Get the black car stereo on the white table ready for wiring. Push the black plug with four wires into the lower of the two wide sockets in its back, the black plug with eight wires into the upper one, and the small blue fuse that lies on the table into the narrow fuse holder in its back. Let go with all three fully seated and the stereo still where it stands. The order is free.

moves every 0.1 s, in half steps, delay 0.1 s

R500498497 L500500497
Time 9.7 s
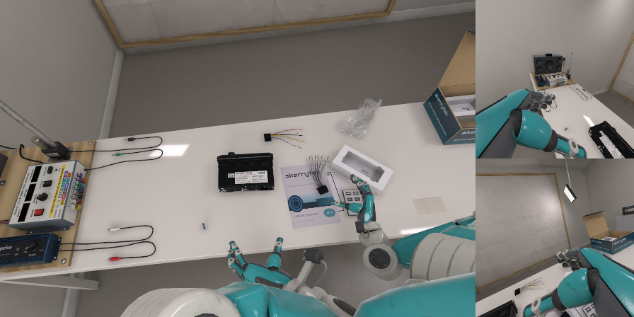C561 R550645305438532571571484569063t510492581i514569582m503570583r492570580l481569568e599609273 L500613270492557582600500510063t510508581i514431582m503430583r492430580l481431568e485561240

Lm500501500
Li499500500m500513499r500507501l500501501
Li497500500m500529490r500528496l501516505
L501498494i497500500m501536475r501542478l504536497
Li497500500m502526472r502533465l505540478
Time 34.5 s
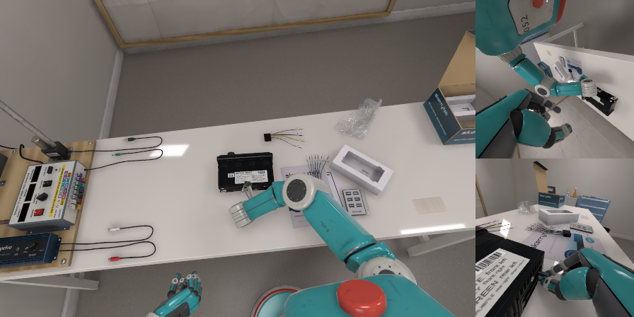C561 R513699327507571570600497493000t510524582i511535583m504529545r494527540l486527536e529643302 L467633259482553583402487487010t509483582i510455583m504471549r494473544l486475540e453626180

hold
R503498500503500500500
R503500500506500501500
R503500500508500501500
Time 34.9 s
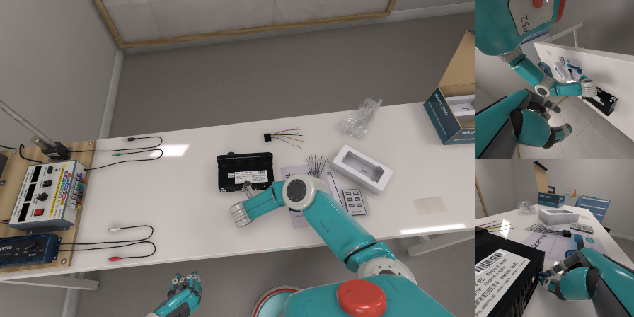C561 R513699327507571570600497493000t510524582i511535583m504529545r494527540l486527536e529643302 L467633259482553583402487487010t509483582i510455583m504471549r494473544l486475540e453626180

R503500500
R503500500506500501500
R503500500
hold
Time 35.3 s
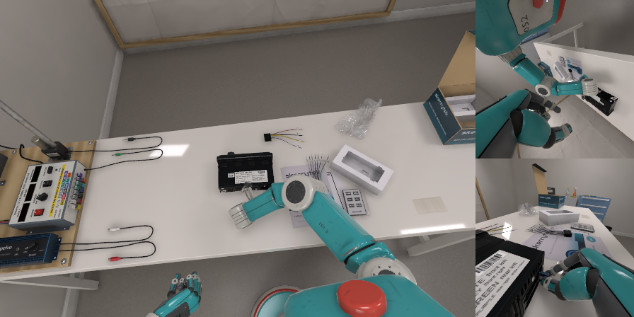C561 R513700327507567574600498493000t510525582i511535583m504529545r494527540l486527536e529644301 L467633259482553583402487487010t509483582i510455583m504471549r494473544l486475540e453626180

hold
hold
hold
R504498499
R506498498
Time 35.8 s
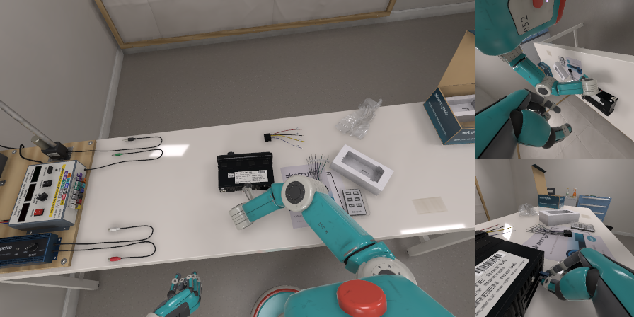C561 R513700327507567574600498493000t510525582i511535583m504529545r494527540l486527536e529644301 L467633259482553583402487487010t509483582i510455583m504471549r494473544l486475540e453626180

hold
hold
hold
R503498498
R502498496
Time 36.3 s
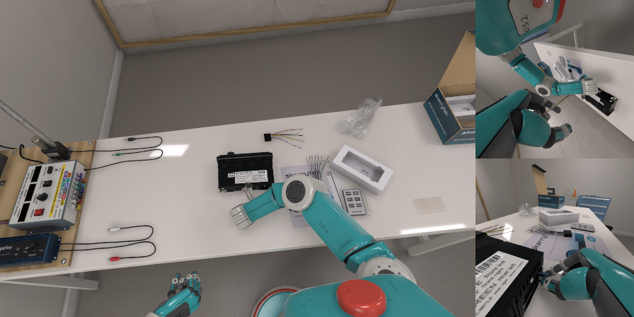C561 R513700327507567574600498493000t510524582i511535583m504529545r494527540l486527536e529643302 L467633259482553583402487487010t509483582i510455583m504471549r494473544l486475540e453626180

hold
hold
hold
R502498499494502499500
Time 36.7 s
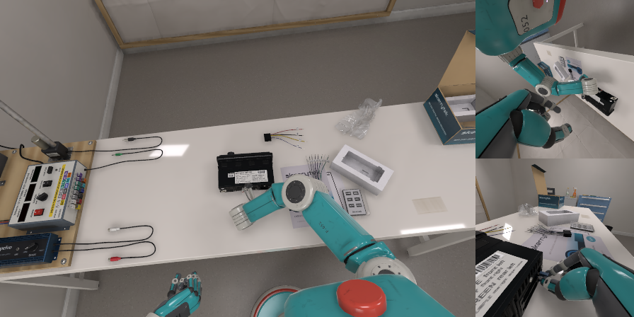C561 R513699327507567574600498493000t510524582i511535583m504529545r494527540l486527536e529643302 L467633259482553583402487487010t509483582i510455583m504471549r494473544l486475540e453626180

R502498499487504499500
R500496500486504501500
R501496502487504499500
R503496500492502499500
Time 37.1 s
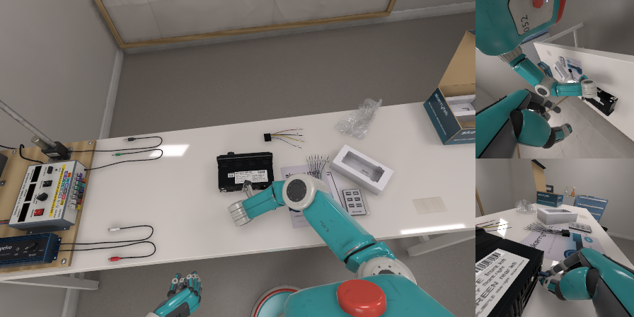C561 R513699327509573568600497490000t510524582i511535583m504529545r494527540l486527536e529643302 L467633259482553583402487487010t509483582i510455583m504471549r494473544l486475540e453626180

R503498500
R503498500
R503498500
R503496500
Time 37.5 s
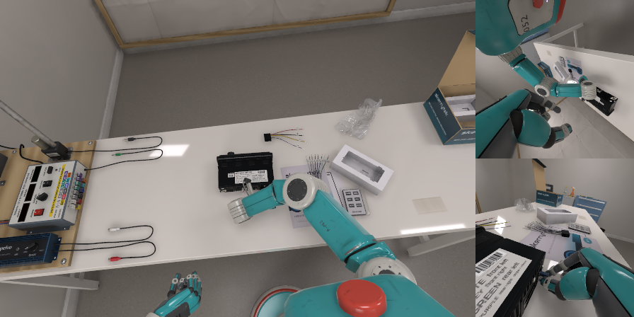C561 R513699327509574566599496490000t510524582i511535583m504529545r494527540l486527536e530643302 L467633259482553583402487487010t509483582i510455583m504471549r494473544l486475540e453626180

hold
hold
hold
hold
R502500496
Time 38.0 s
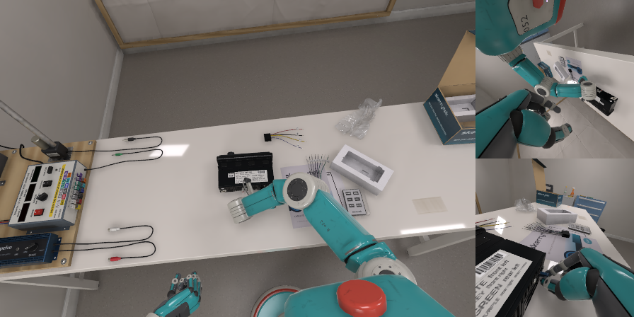C561 R513699327509574566599496490000t510525582i511535583m504529545r494527540l486527536e530642302 L467633259482553583402487487010t509483582i510455583m504471549r494473544l486475540e453626180

hold
R503500498
R503500500
hold
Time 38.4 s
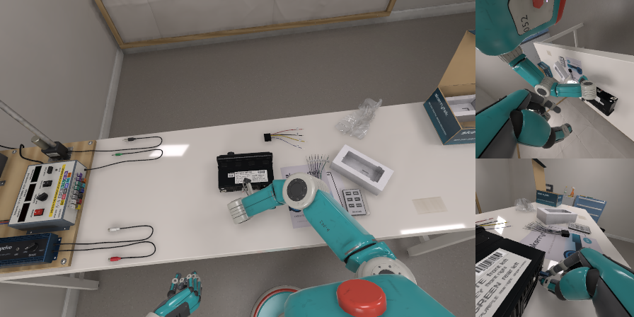C561 R513699327509574566599496490000t510524582i511535583m504529545r494527540l486527536e530643302 L467633259482553583402487487010t509483582i510455583m504471549r494473544l486475540e453626180

R503498500
R504498502
hold
hold
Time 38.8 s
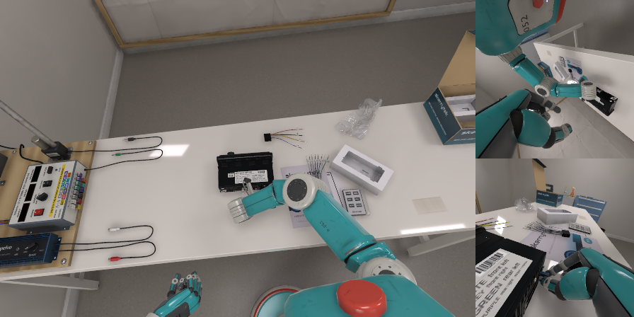C561 R513699328509574566599496490000t510525582i511535583m504529545r494527540l486527536e530643302 L467633259482553583402487487010t509483582i510455583m504471549r494473544l486475540e453626180

hold
R503500498
R502500496
R502500493504500502500
R502502493508500501500
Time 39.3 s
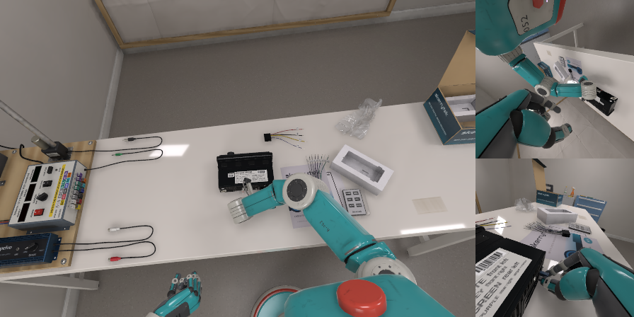C561 R513699327509574566599497490000t510524582i511535583m504529545r494527540l486527536e530643302 L467633259482553583402487487010t509483582i510455583m504471549r494473544l486475540e453626180

hold
hold
hold
R504496499494500499500
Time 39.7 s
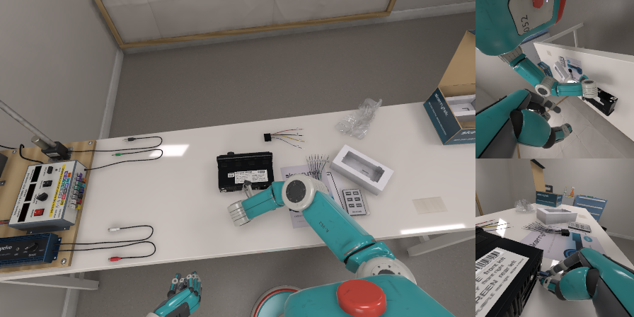C561 R512700327509572569599497490000t510524582i511535583m504529545r494527540l486527536e529643302 L467633259482553583402487487010t509483582i510455583m504471549r494473544l486475540e453626180

R504496499490498500500
R503496500488498501500
R503496500490500500500
R503496500493500500500
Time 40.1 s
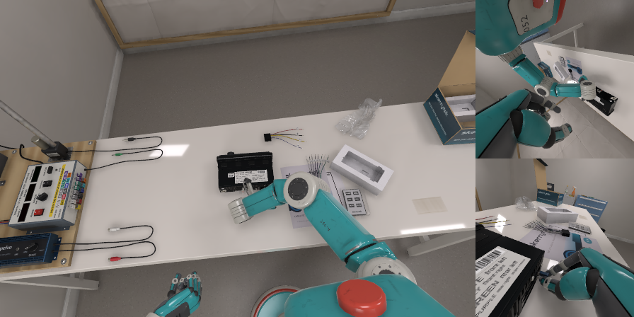C561 R513699327508576564600497491000t510524582i511535583m504529545r494527540l486527536e530642302 L467633259482553583402487487010t509483582i510455583m504471549r494473544l486475540e453626180

R504498502497500500500
R504498502
R503498500
R501498502
